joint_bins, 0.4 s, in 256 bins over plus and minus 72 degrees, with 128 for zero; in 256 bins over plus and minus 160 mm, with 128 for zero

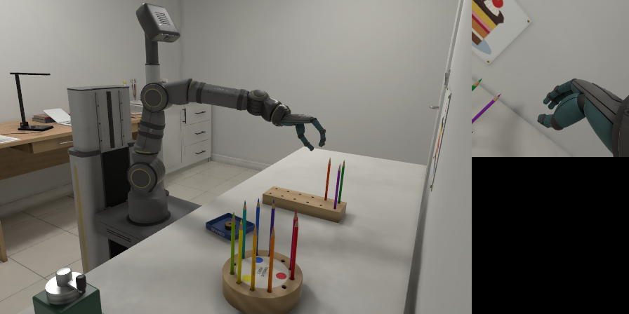R joints -26 4 -1 94 -61 30 69, 578 162 1029, 54 -1 -84, 84 -5 54, 20, tips 13 23 104, 20 56 105, 5 56 105. Torso joints 356. Base. Camera 891 -728 1252, -52 80 -28, 83 55 3

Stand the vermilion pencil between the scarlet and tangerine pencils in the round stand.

120 143 135 113 129 131 124 64 128 128 128 128 128 128 128 128 128 128 128 128 128
